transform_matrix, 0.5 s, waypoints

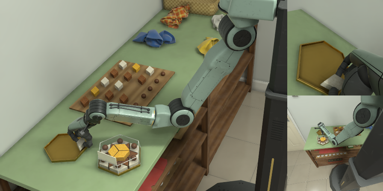R 676 286 797, 0 0 -100, 98 -20 0, 16, tips 23 32 128, 23 80 130, 8 54 76, -13 52 68. Base. Camera -228 1336 1996, 39 -72 -58, -90 -42 -8
matrix: 0.197 0.980 0.000 0.676 0.980 -0.197 -0.002 0.286 -0.002 0.001 -1.000 0.797; gripper: 0.016; thumb: 0.023 0.032 0.128; index: 0.023 0.080 0.130; middle: 0.008 0.054 0.076; ring: -0.013 0.052 0.068
base: 0.000 0.000 0.000

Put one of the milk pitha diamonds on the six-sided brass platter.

matrix: 0.194 0.981 -0.002 0.673 0.981 -0.194 -0.001 0.285 -0.001 -0.002 -1.000 0.792; gripper: 0.002; thumb: 0.022 0.034 0.127; index: 0.023 0.076 0.128
base: 0.000 0.000 -0.001
